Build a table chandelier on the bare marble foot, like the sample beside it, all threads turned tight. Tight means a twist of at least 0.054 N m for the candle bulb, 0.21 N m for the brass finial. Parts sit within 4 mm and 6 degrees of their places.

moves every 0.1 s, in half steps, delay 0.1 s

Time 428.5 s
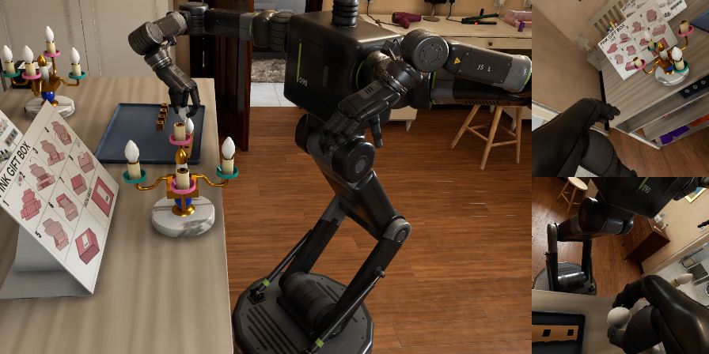C532 R452649578500600499594500465025t515526624i524566625m506566625r490542556l478541551e447606654 L551617473499600500597501522096t515512623i521394624m504394625r487393622l472396602e651586486

R507432403499472502500e463470382
R505432401498472499500e472470381
R507436403498474499500
R505440409498474499500
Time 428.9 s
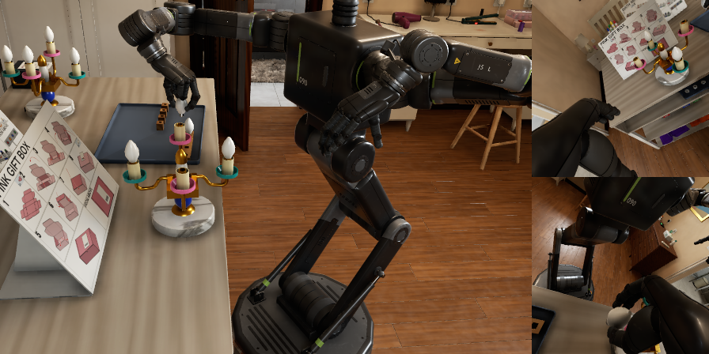C532 R454636558500600498599500484025t515526624i524566625m506566625r490542556l478541551e441600630 L551617473500600500597501522096t515512623i521394624m504394625r487393622l472396602e651586486

R505452422500478500500
R503468440500482500500
R502484463497490501500
R499494485497494501500
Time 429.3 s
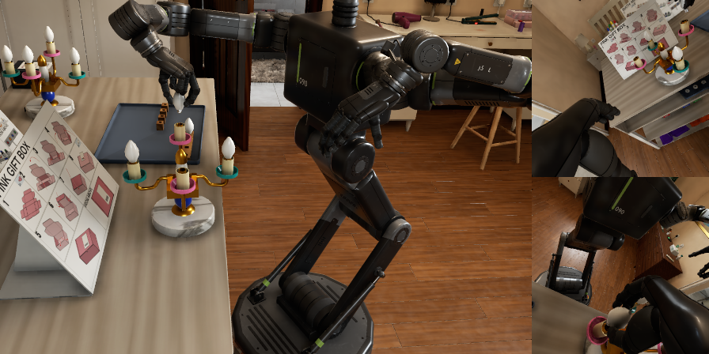C532 R455628543501600498600499498025t515526624i524566625m506566625r490542556l478541551e441597613 L551617473499600500597501522096t515512623i521394624m504394625r487393622l472396602e651586486

hold
Rt500512497r500501500l500501500
hold
hold
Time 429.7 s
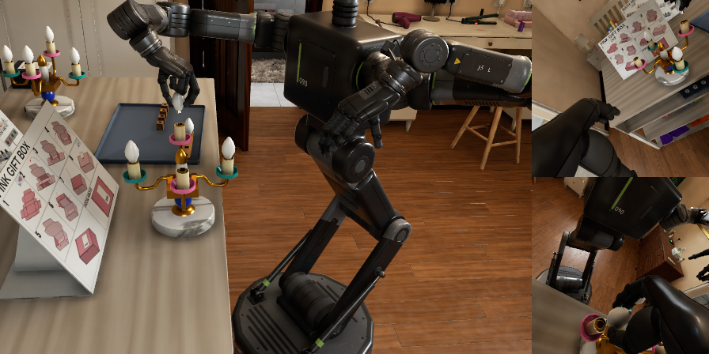C532 R455627542500600497600500500025t515526624i524566625m506566625r490543556l478542551e441597613 L551617473500600500597501522096t515512623i521394624m504394625r487393622l472396602e650586486

hold
R499500504
hold
hold
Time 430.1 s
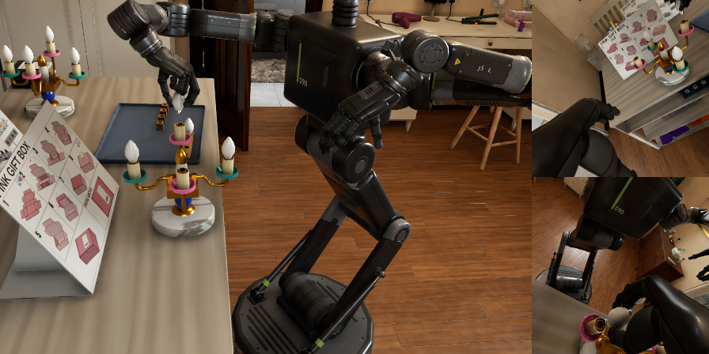C532 R455627542500600497600500500025t514526624i524566625m506566625r490543556l478542551e441597613 L551617473499600500597501522096t515512623i521394624m504394625r487393622l472396602e651586486

hold
R499514504
R498530506
R499534504e498510506
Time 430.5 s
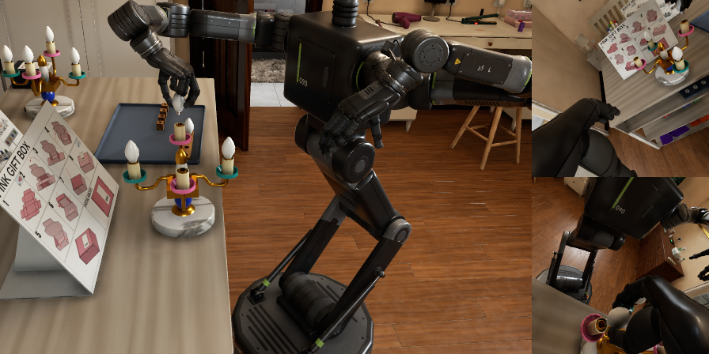C532 R455630543500600497600500499025t514526624i524566625m506566625r490543556l478542551e441598614 L551617473499600500597501522096t515512623i521394624m504394625r487393622l472396602e651586486

R499526504
R499514502
hold
hold
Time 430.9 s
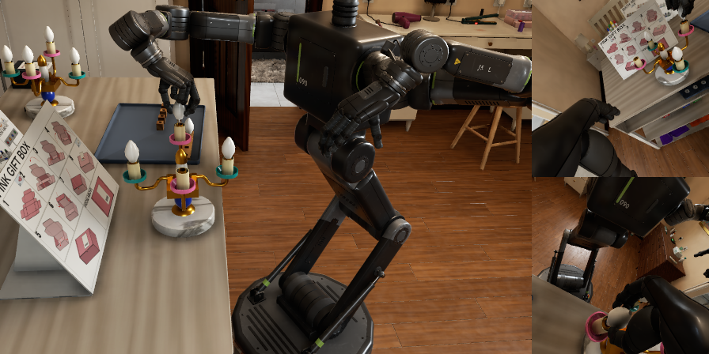C532 R455634543500600497600500500025t514526624i524566625m506566625r490543556l478542551e441599615 L551617473499600500597501522096t515512623i521394624m504394625r487393622l472396602e651586486

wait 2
R498500499
R498502499
R498506499
R499508502
R499508502
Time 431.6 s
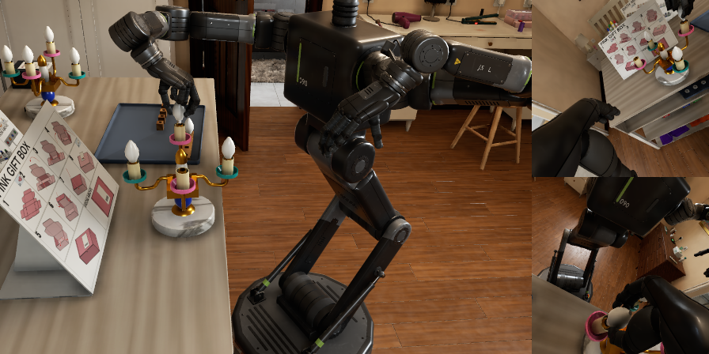C532 R455635542500600497600500500025t514526624i524566625m506566625r490543556l478542551e441600614 L551617473499600500597501522096t515512623i521394624m504394625r487393622l472396602e651586486

R499506502
R497508501
hold
R499498502
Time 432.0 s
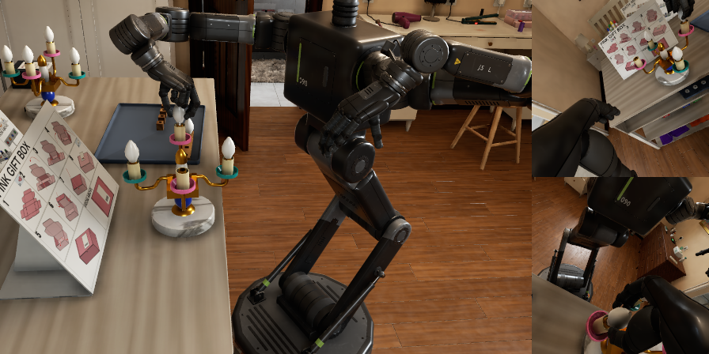C532 R455636543500600497600500500025t514526624i524566625m506566624r490543556l478542551e441600614 L551617473499600500597501522096t515512623i521394624m504394625r487393622l472396602e651586486

R497498501
hold
hold
hold
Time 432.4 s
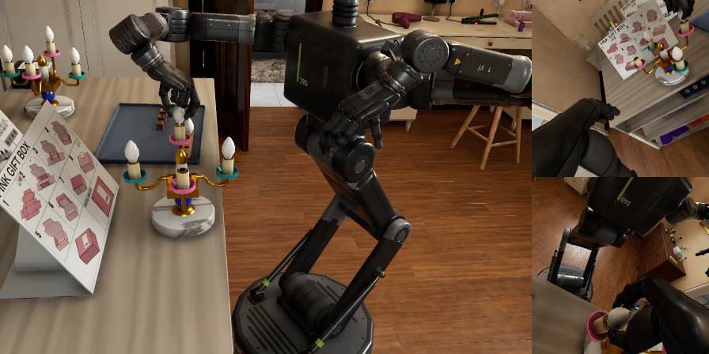C532 R455636543500600497600500500025t514526624i524565625m506566624r490543556l478542551e441600614 L551617473499600500597501522096t515512623i521394624m504394625r487393622l472396602e651586486

hold
R499500502499542497500
R497500501499586496500
R497500503499610496500e500498601
R499500504501610496500
